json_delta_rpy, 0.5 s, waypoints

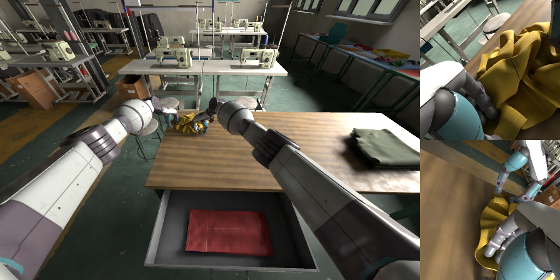R 927 65 821, 5 -2 -100, 39 92 0, 33, tips 21 32 153, 30 85 155, 6 85 155. L 998 273 821, 0 0 -100, -88 47 0, 28, tips 22 -33 153, 30 -81 155, 6 -82 155. Base. Head 0 45. Camera 182 0 1472, 71 0 -71, 0 -100 0

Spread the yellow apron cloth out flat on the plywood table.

{"right": {"position": {"x": 0.4, "y": -0.6, "z": -5.0}, "rotation": {"roll": -0.2, "pitch": 0.0, "yaw": 0.7}, "thumb": {"thumb_x": -0.2, "thumb_y": -0.1, "thumb_z": 0.0}, "index": {"index_x": 0.0, "index_y": 1.6, "index_z": -0.4}, "middle": {"middle_x": 0.0, "middle_y": 0.5, "middle_z": 0.0}}, "left": {"position": {"x": 0.0, "y": 0.0, "z": -5.0}, "rotation": {"roll": 0.1, "pitch": 0.0, "yaw": 0.0}, "thumb": {"thumb_x": 0.0, "thumb_y": -0.5, "thumb_z": 0.0}, "index": {"index_x": 0.0, "index_y": 0.1, "index_z": 0.0}, "middle": {"middle_x": 0.0, "middle_y": 0.0, "middle_z": 0.2}}, "base": {"forward": 0.0, "left": -0.1, "turn_left": 0.0}}
